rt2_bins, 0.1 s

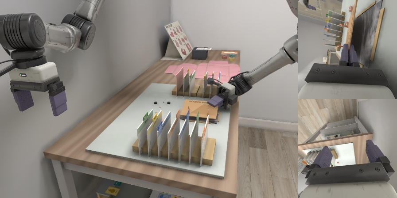R 580 -222 1005, 0 0 -100, 0 -100 0, 94. L 89 135 823, 78 -58 -24, -29 0 -96, 3. Base. Camera 949 199 1224, -85 -34 -40, -34 94 -6

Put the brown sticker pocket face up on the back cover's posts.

0 128 128 128 128 128 128 0 128 128 128 128 128 128 207 128 128 128
